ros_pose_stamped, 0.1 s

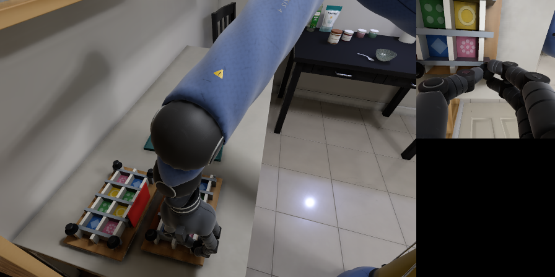R 443 -777 76, -3 9 -100, -39 92 9, 4, tips 0 -15 176, 15 12 178, -15 12 178. Base. Camera 598 -643 623, -58 -41 -70, -60 80 3
pose: {position: {x: 0.4434, y: -0.7774, z: 0.0762}, orientation: {x: 0.199, y: -0.979, z: -0.047, w: 0.005}}
gripper: {position: 0.0043}
thumb: {thumb_x: 0.0000, thumb_y: -0.0146, thumb_z: 0.1761}
index: {index_x: 0.0152, index_y: 0.0120, index_z: 0.1780}
middle: {middle_x: -0.0152, middle_y: 0.0124, middle_z: 0.1778}
base: {forward: 0.0000, left: 0.0000, turn_left: 0.000}

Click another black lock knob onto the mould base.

pose: {position: {x: 0.4426, y: -0.7762, z: 0.0670}, orientation: {x: 0.199, y: -0.979, z: -0.048, w: 0.005}}
gripper: {position: 0.0000}
thumb: {thumb_x: 0.0000, thumb_y: -0.0074, thumb_z: 0.1728}
index: {index_x: 0.0152, index_y: 0.0066, index_z: 0.1763}
middle: {middle_x: -0.0152, middle_y: 0.0069, middle_z: 0.1754}
base: {forward: 0.0000, left: 0.0001, turn_left: 0.000}
